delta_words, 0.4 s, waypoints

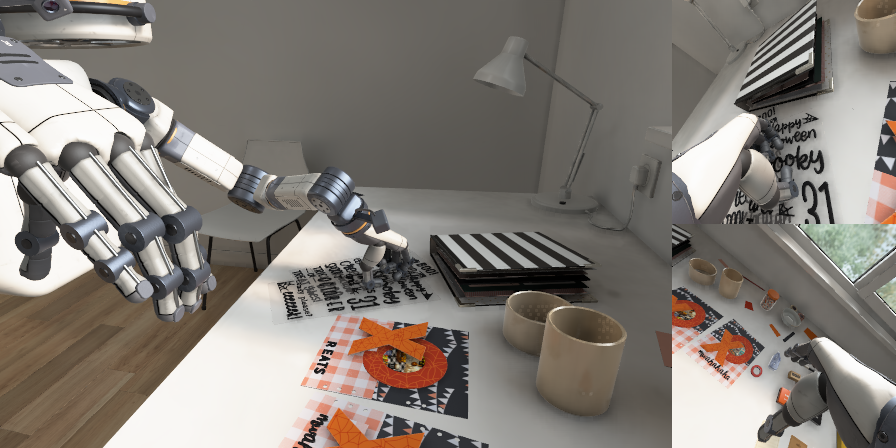R -142 112 232, 0 100 1, 97 0 -25, 96, tips 15 -12 123, 21 106 124, 4 106 125, -13 107 122, -28 104 102. L 83 373 683, 0 100 1, -84 0 -54, 13, tips 17 -27 106, 17 -67 108, 6 -43 74, -10 -40 66, -22 -39 59. Camera 1132, -1 34 94, 100 3 0

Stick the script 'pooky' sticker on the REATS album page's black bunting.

R right 0 L down 9 near 1 tipaway 0 open 1t500500500i500500500m500500500r500500500l501500500
